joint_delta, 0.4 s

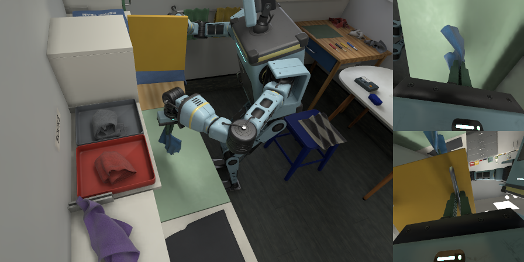R joints 75 47 -39 108 130 -62 -51, 453 -99 391, -10 98 -18, -100 -10 0, 10. L joints 104 51 -85 102 81 -86 -27, 518 270 185, 9 -1 -100, 98 20 9, 3. Torso joints 443. Base. Camera 574 979 1012, -17 -64 -75, -98 15 10

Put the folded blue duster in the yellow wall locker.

R502498500497500501501490 L480481491423523488441497 B500500500
